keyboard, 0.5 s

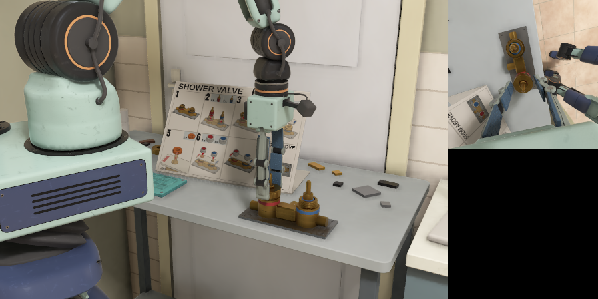R 88 376 919, 0 100 0, -47 0 -88, 56. Base. Camera 450, 0 31 95, 100 1 0

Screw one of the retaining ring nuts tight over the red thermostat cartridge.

> a1 w1 q58
